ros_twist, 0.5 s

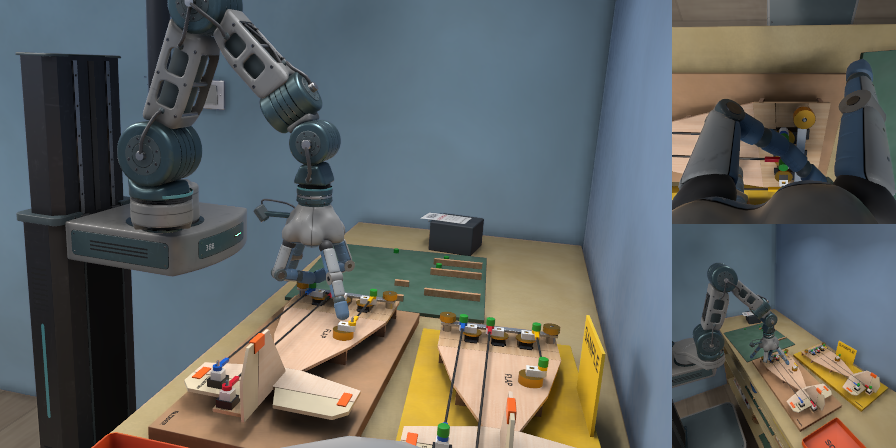R 441 -121 864, 2 0 -100, 66 75 1, 0, tips 0 -6 121, 107 0 152, 0 7 121, -107 0 151. Base. Camera 849 -1126 1254, -34 91 -24, 93 35 4

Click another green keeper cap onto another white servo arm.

twist: {linear: {x: 0.000, y: 0.001, z: 0.015}, angular: {x: 0.00, y: 0.00, z: 0.00}}
gripper: {position: 0.000}
thumb: {thumb_x: 0.000, thumb_y: 0.000, thumb_z: 0.000}
index: {index_x: -0.005, index_y: 0.000, index_z: 0.002}
middle: {middle_x: 0.000, middle_y: 0.000, middle_z: 0.000}
ring: {ring_x: 0.003, ring_y: 0.000, ring_z: 0.001}
cmd_vel: {linear: {x: 0.000, y: 0.000}, angular: {z: 0.000}}
